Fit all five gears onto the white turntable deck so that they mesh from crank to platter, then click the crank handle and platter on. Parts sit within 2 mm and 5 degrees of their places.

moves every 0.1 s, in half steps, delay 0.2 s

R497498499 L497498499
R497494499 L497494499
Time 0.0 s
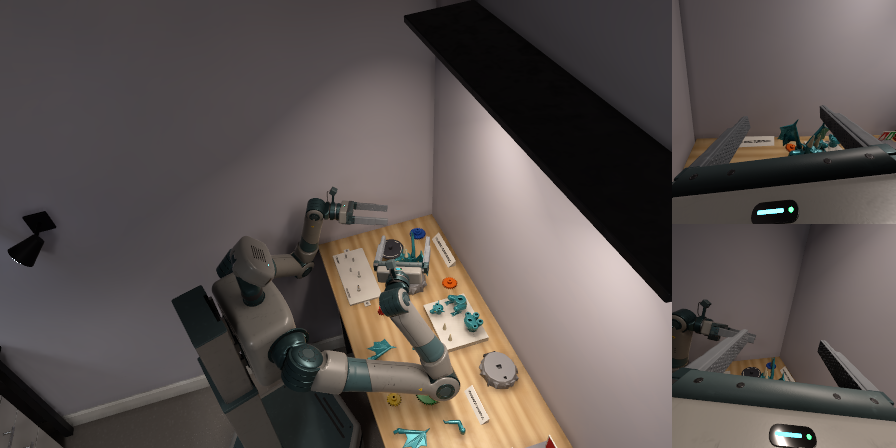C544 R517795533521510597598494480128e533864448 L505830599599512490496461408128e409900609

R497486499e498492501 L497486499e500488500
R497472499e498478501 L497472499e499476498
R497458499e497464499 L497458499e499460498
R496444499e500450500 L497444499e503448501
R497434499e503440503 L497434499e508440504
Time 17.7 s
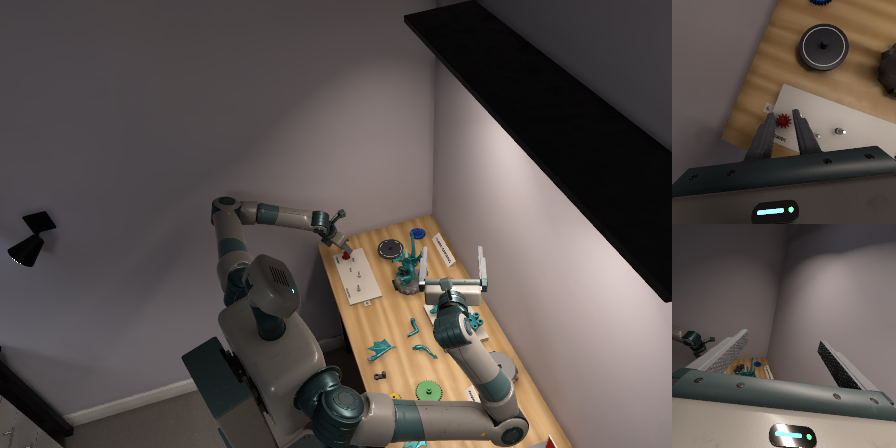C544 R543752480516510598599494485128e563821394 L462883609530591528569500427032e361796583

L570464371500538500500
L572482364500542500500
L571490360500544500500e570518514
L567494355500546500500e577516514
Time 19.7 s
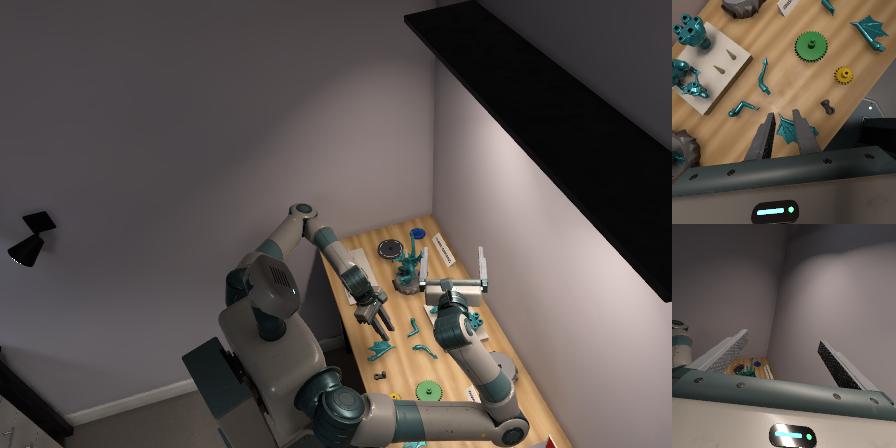C544 R543752479516510598599494485128e563821394 L498875495534592481449501414032e427810581

L484514347500538500500e618538418
L484522353500536500500e609542410
L489532373500528500500e587544420
L495542405498522501500
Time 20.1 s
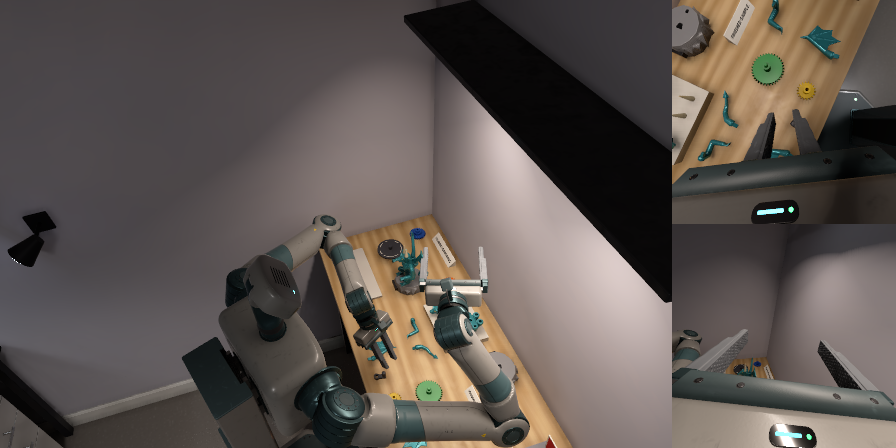C544 R543752479516510598599494485128e563821394 L496878470529592474431501428032e448816570

L500540439
hold
L500512487
hold
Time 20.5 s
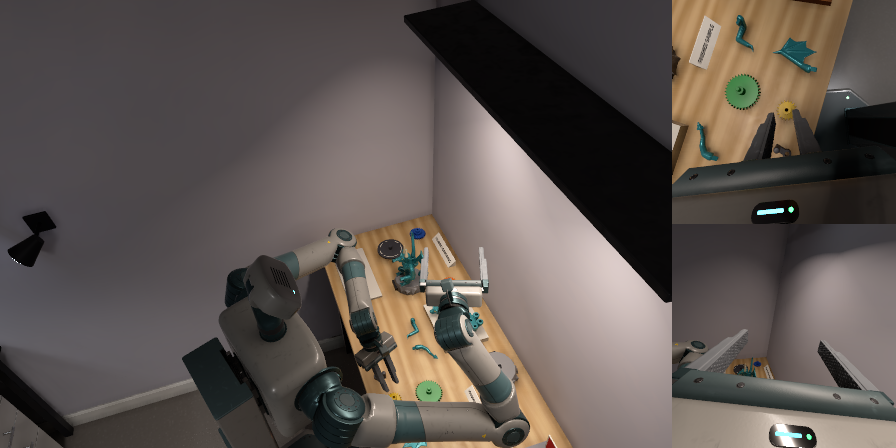C544 R543752479516510598599494485128e563821394 L496884455525592470423500437032e460823558

hold
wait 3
L496500501
L495500504
hold
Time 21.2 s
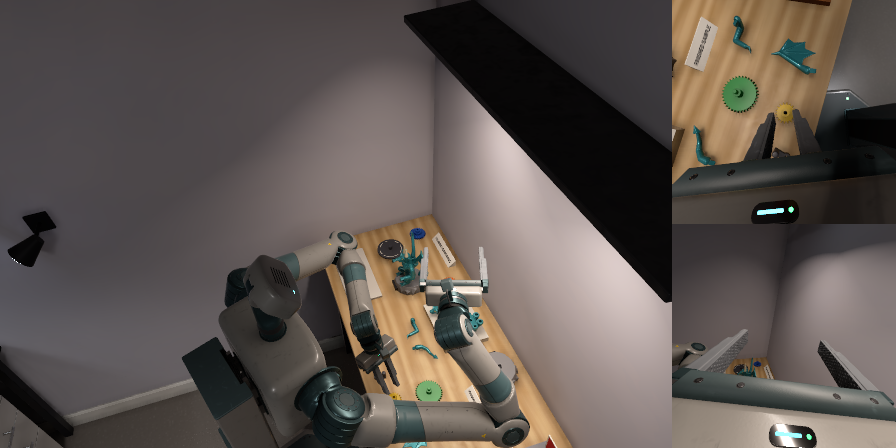C544 R543752479516510598599494485128e563821394 L496885454525592470422500437032e460824556

hold
hold
hold
L502516493
L506534485
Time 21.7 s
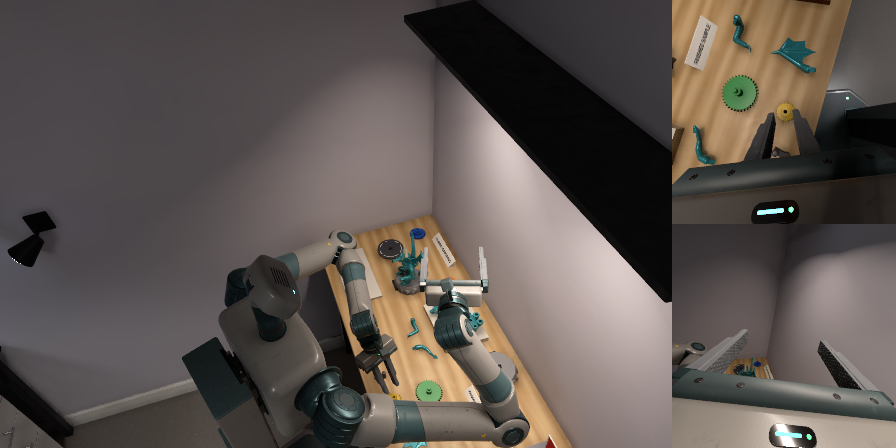C544 R543752479516510598599494485128e563821394 L496885454525592470422500437032e460824557

L508548480
L511550482
L509544484
L506536487
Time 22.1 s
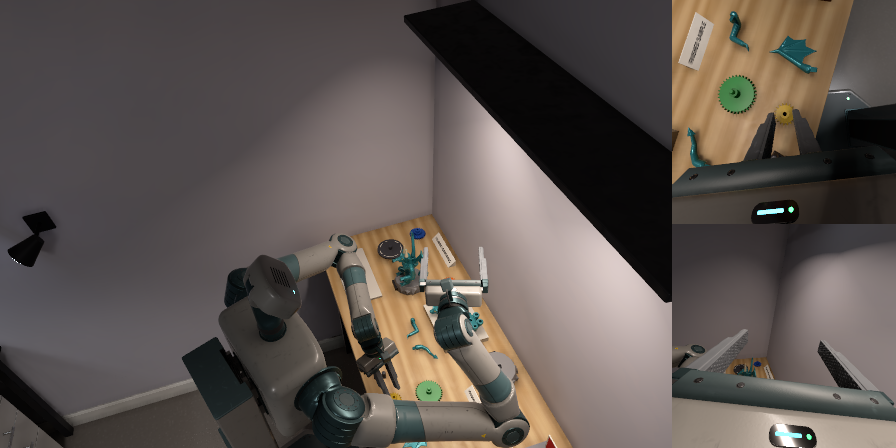C544 R543752479516510598599494485128e563821394 L497890453525592470422500437032e460827555

L504522492
hold
hold
hold
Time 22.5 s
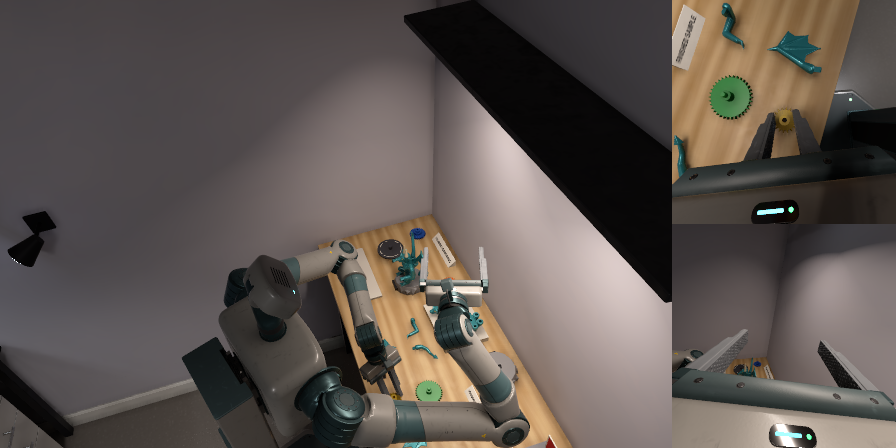C544 R543752479516510598599494485128e563821394 L498896450525592470422500437032e459832552

L498498501502500499468
hold
hold
hold
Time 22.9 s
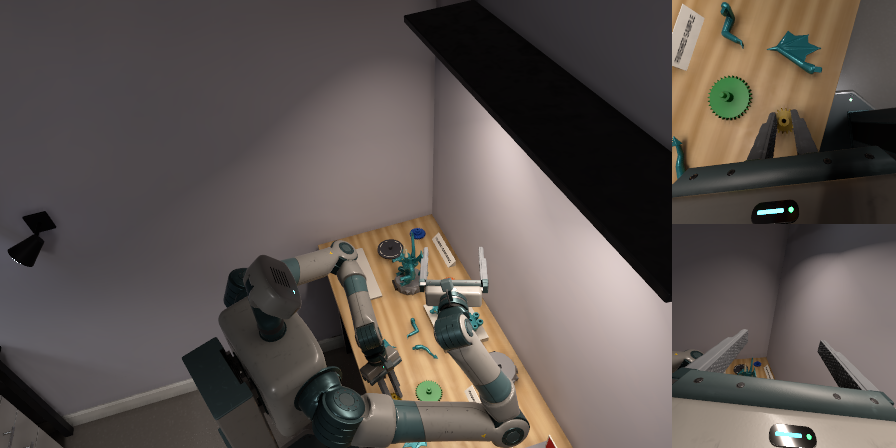C544 R543752479516510598599494485128e563821394 L498896450525592470422500437017e459832552

L497500499
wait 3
L498464501500496500500e511478507
L499428504500492500500e518460511
L503396527499484498500e515438525
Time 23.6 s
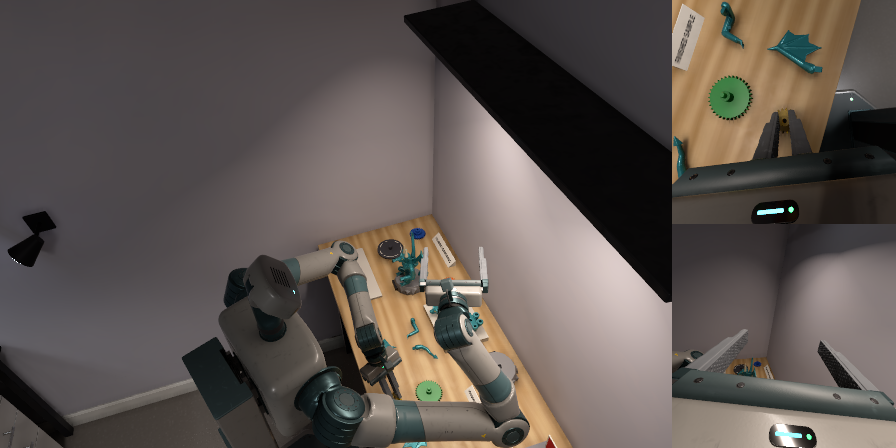C544 R543752479516510598599494485128e563821394 L498896450525592470422501437017e460832552

L505390553500478500500e499430542
L509408590500474500500e466432568
L513434620500470500500e436440585
L515460638500468500500e409450594
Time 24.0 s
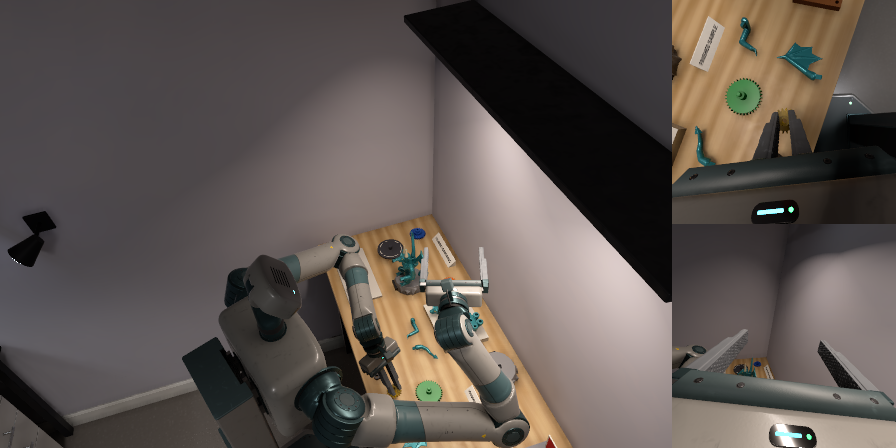C544 R543752479516510598599494485128e563821394 L499883453527592472427501431017e462825555

L514476647500466500500e395458590
L511484650500464500500e388464582
L507488652500462500500e382468576
L503490653500460500500e383470565
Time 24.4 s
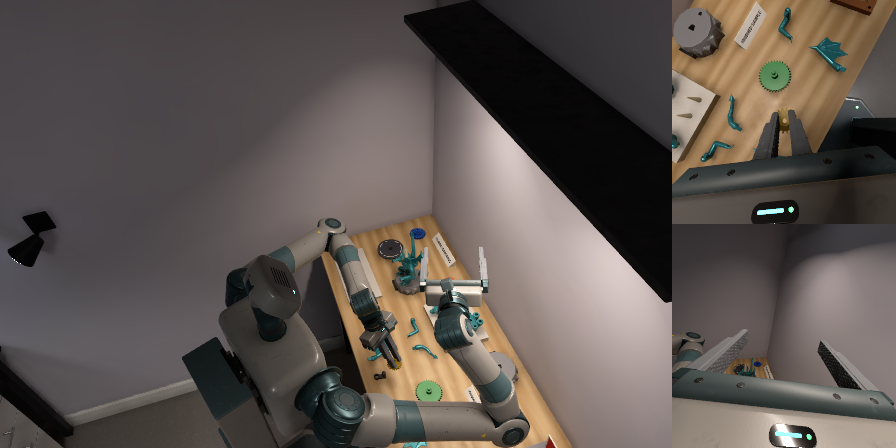C544 R543752479516510598599494485128e563821394 L501875474531592477440500420017e450816568

L499490652502460499500e383470559
L495492654502460499500e384470550
L490492653502458499500e386472543
L484494653500458500500e387474534
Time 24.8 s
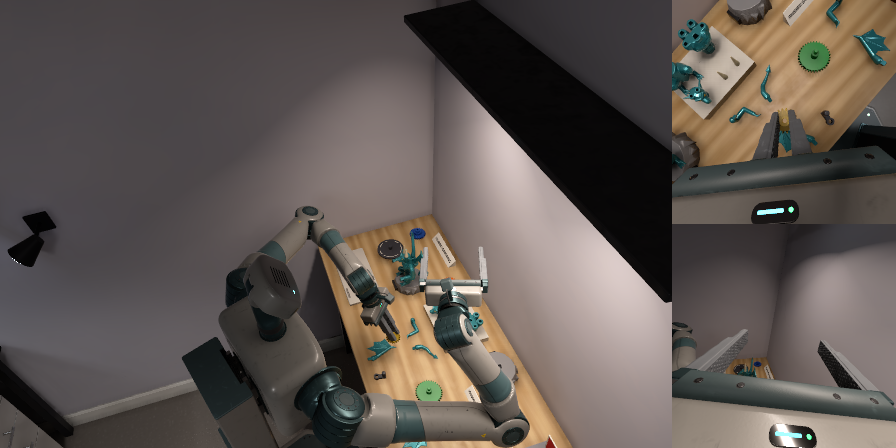C544 R543752479516510598599494485128e563821394 L502873498535592484458500409017e431811579

L479494651500458500500e389474529
L473494651502458499500e393476521
L468496650502458499500e398476515
L464496649502458499500e398478511
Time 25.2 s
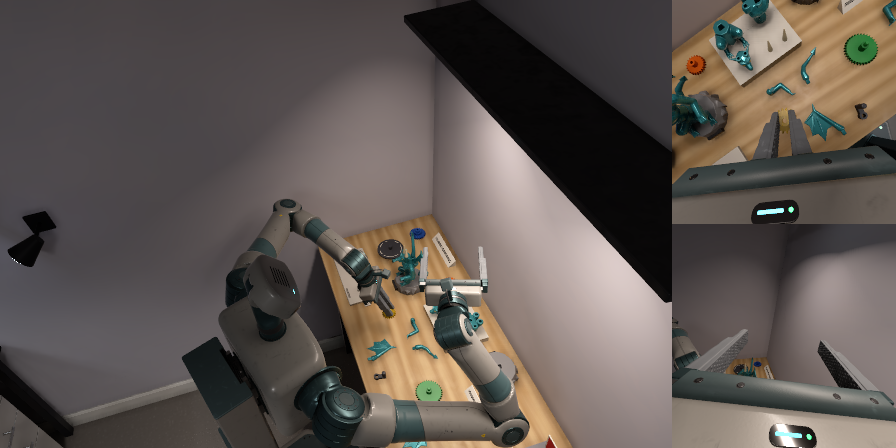C544 R543752479516510598599494485128e563821394 L500872523538592492480500402017e412806586

L459498647500458500500e401476508
L454498646500458500500e406476504
L449500644502458499500e411478500
L445500643502460499500e415478497
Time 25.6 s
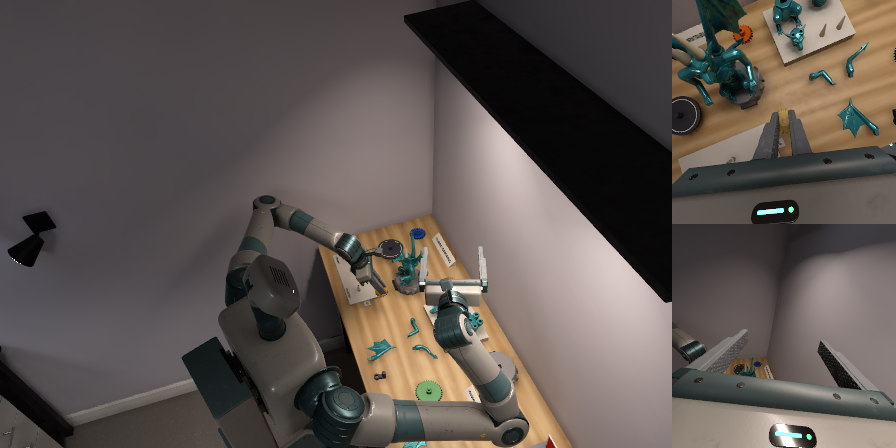C544 R543752479516510598599494485128e563821394 L495872547539592501504500400017e394802588

L442502640502462499500e416478495
L437502637502464499500
L431504635500464500500
L429510634500466500500
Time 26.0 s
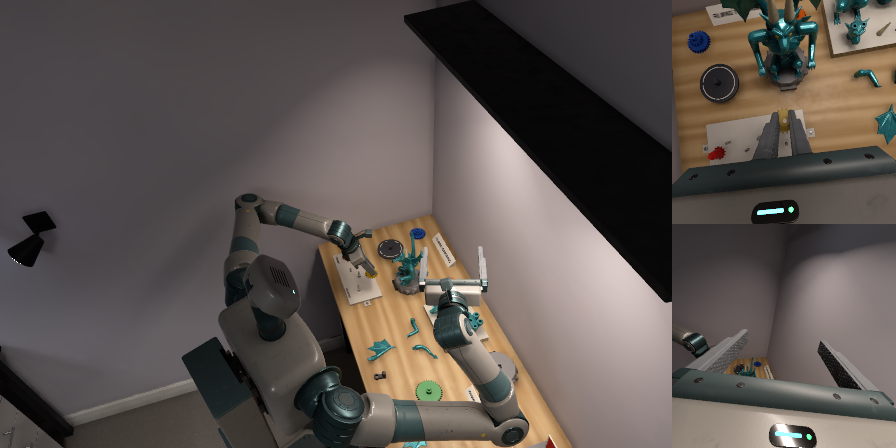C544 R543752479516510598599494485128e563821394 L486873571538592510526500403017e380798587

L429518627500468500500
L436538612502472499500
L448556589502476499500
L466564556502482499500
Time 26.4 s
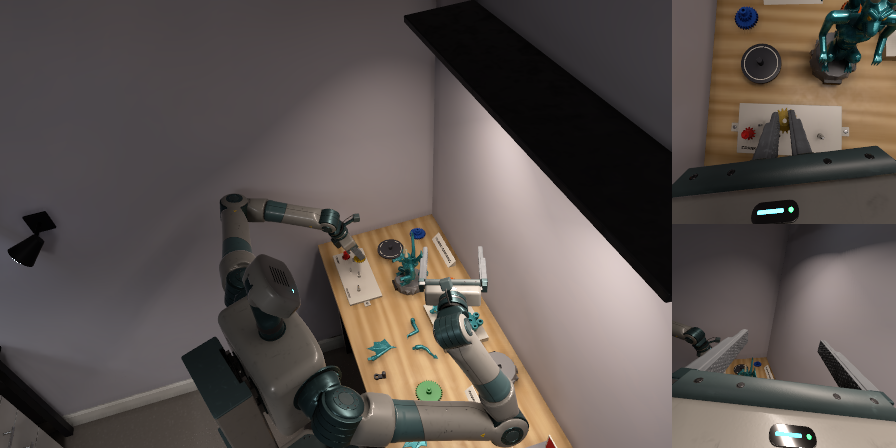C544 R543752479516510598599494485128e563821394 L475874593535592517544499410017e368796585

L482558527
L494538508
L498520501
hold
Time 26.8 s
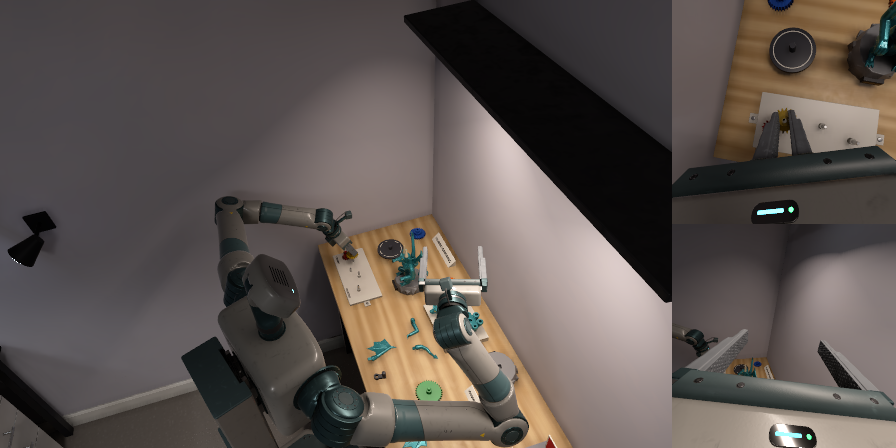C544 R543752480516510598599494485128e563821394 L468884604534592521554499416017e364797584

hold
hold
hold
hold
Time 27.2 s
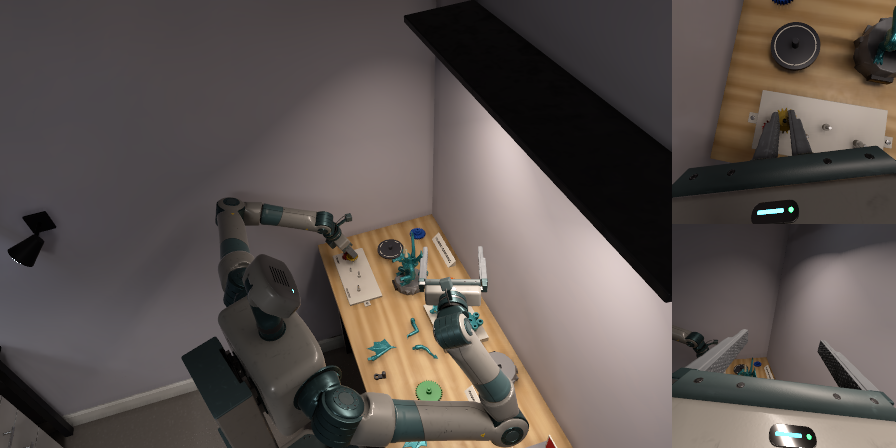C544 R543752479516510598599494485128e563821394 L468887605533592521554500416017e365798584

hold
L503496495
L502496493
hold
L501496496
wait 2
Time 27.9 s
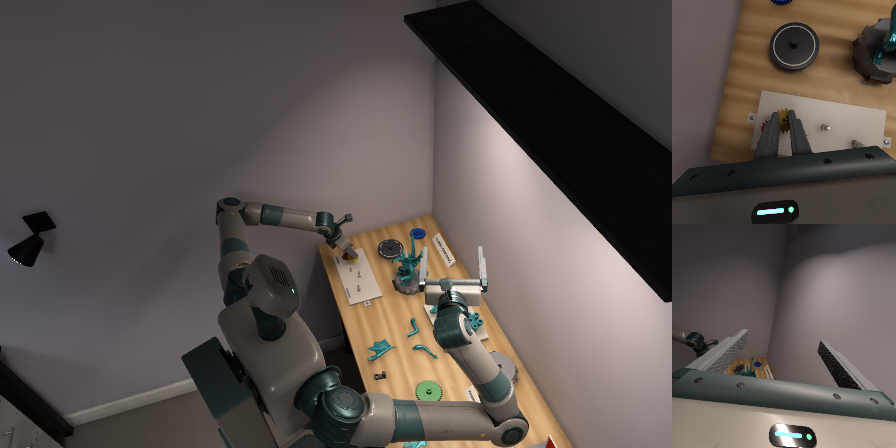C544 R543752479516510598599494485128e563821394 L468887604533592521554500416017e365798584

L499498498
L500500500
L500502500
L500504500
L500506500e509498503
L500510500
L500510500
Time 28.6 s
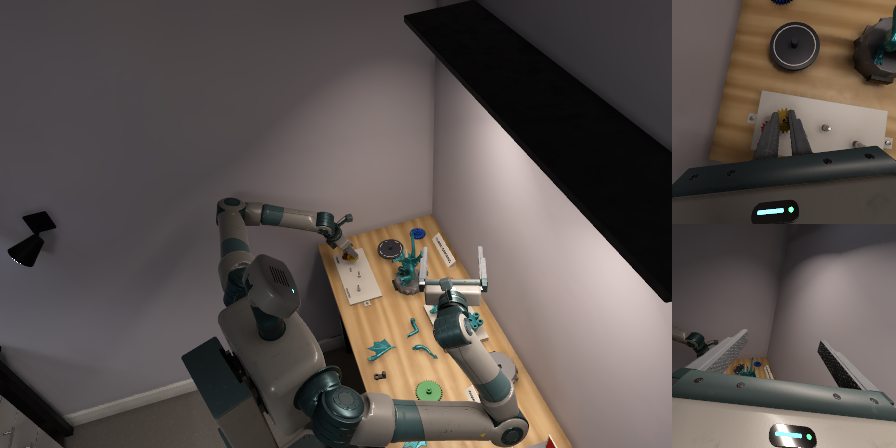C544 R543752479516510598599494485128e563821394 L469887605533592521554500416017e365799584

L499512498
L499512498
L499512498
L499512498
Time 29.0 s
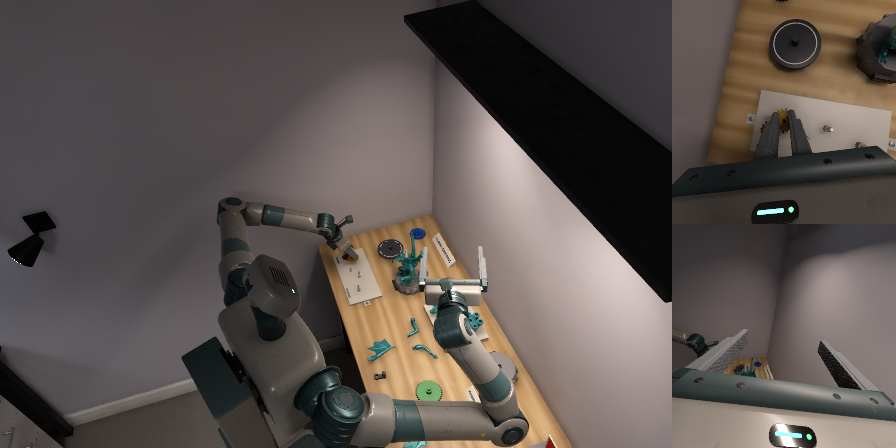C544 R543752479516510598599494485128e563821394 L469889605533592521554500416017e366799584

L499512498
L499512498
L499512496
hold
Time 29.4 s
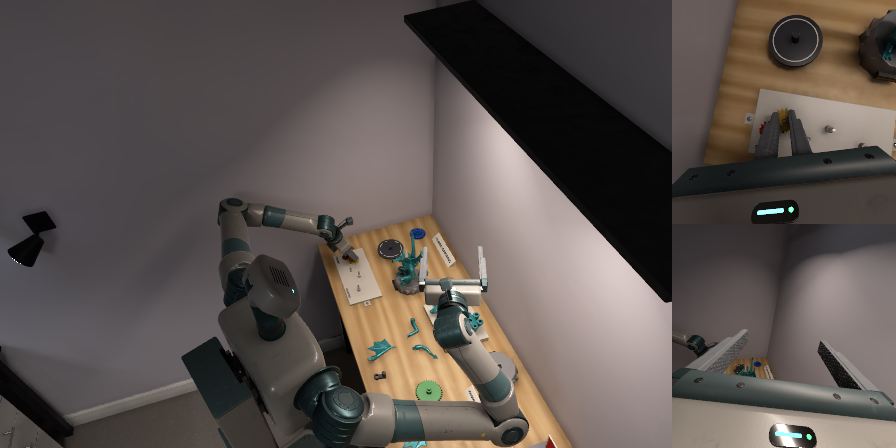C544 R543752479516510598599494485128e563821394 L469892605533592521554500416017e366800584

hold
hold
L499500498500500500510
hold
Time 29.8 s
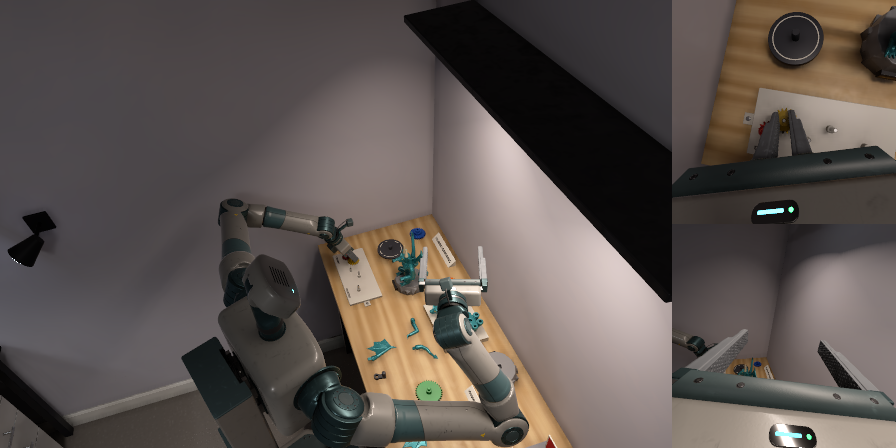C544 R543752479516510598599494485128e563821394 L469893605533592521554500416017e367800584

hold
L499498498
L499488498
L499458498
L509422501501500497500
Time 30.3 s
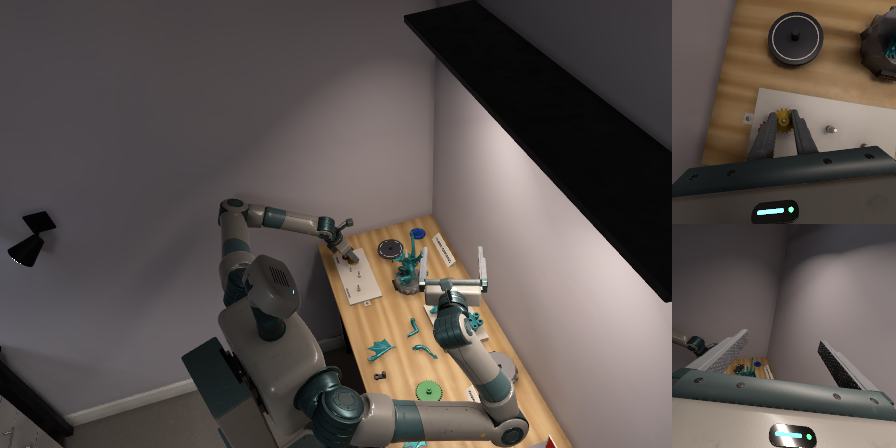C544 R543752479516510598599494485128e563821394 L469893605533592521554500416027e367800584

L529394511504500494500
L556390521506500492500
L591410537506500492500
L615440548507500489500e590506518
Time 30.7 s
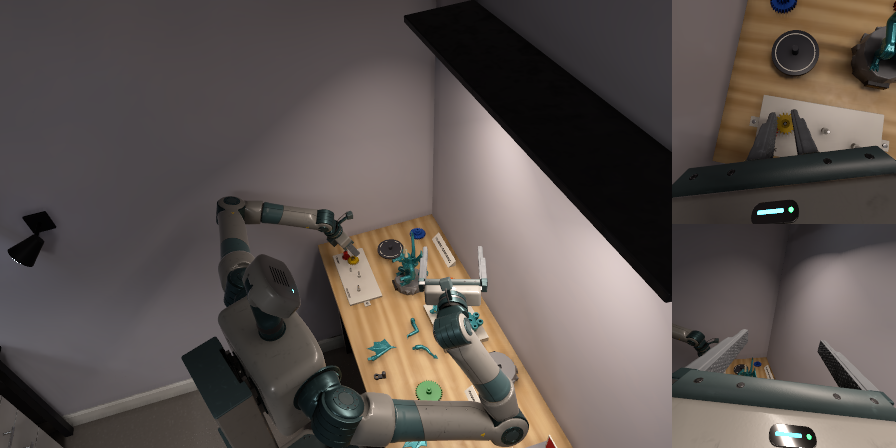C544 R543752479516510598599494485128e563821394 L471882606535591522554500416027e365798584

L631466557507500489500e609510518
L636484558509500489500
L638496559509500489500
L638504559510500486500
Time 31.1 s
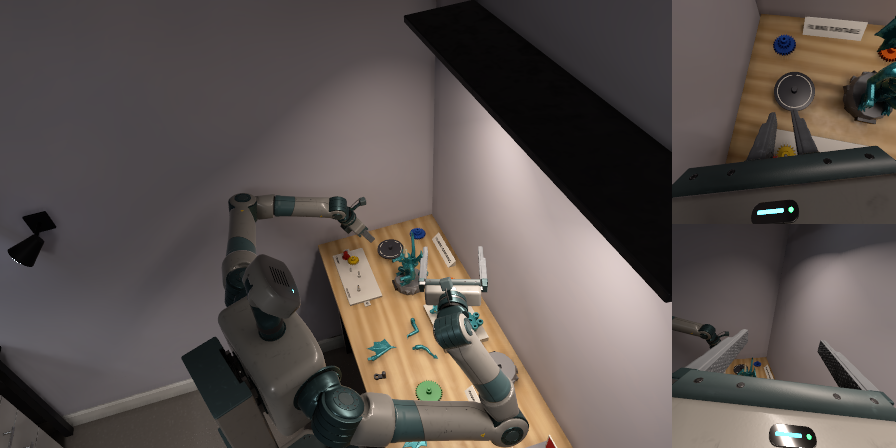C544 R543752480516510598599494485128e563821394 L489873614540588525554499416027e376797587

L636514560510498486500
L631524557509498489500
L626534555509500489500
L614540550508500491500
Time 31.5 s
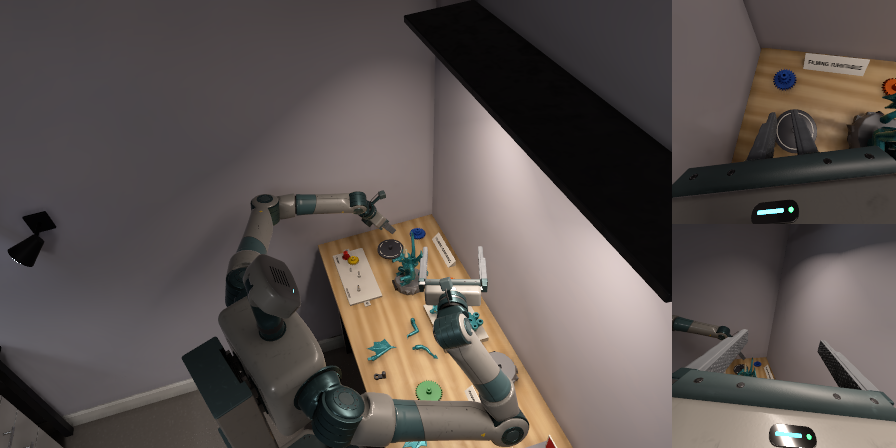C544 R543752479516510598599494485128e563821394 L511874624545584529554500416027e395802588

L590544541
L561540530504498494500
L532528519
hold
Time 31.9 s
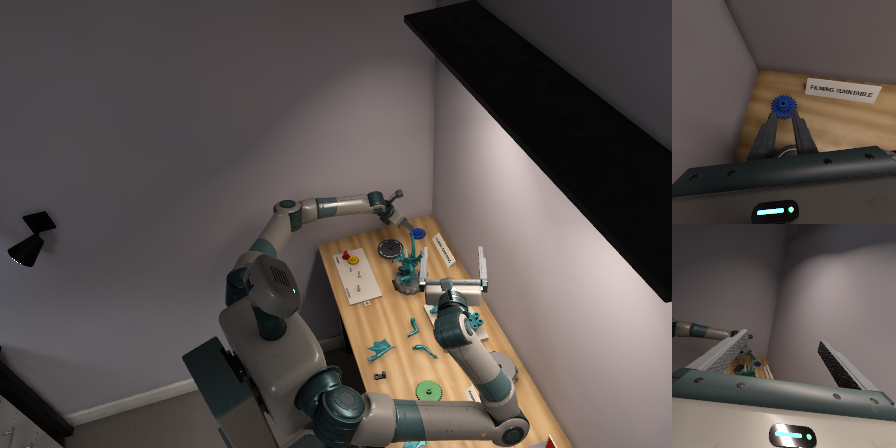C544 R543752479516510598599494485128e563821394 L529880633549582531554500416027e415808585

L501504504502500499500
L499500498
hold
L499498498502500499505
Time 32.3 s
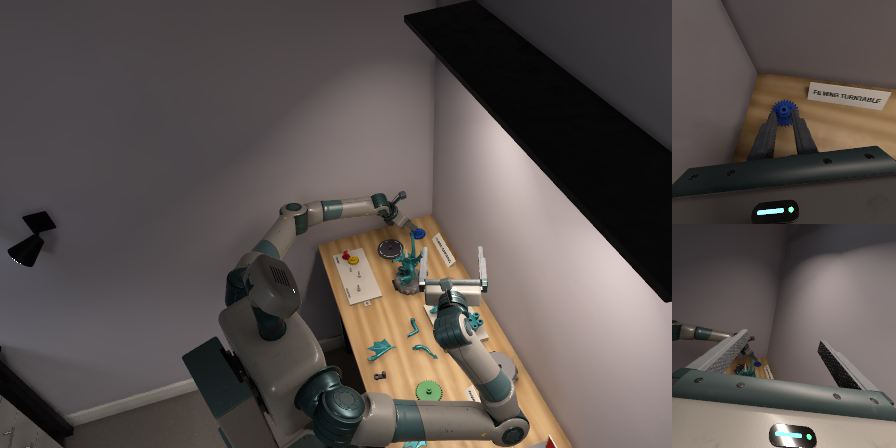C544 R543752479516510598599494485128e563821394 L532883635550581532555500416027e420810583

L507508502
L518522509
L528536514500500500500
L531544517
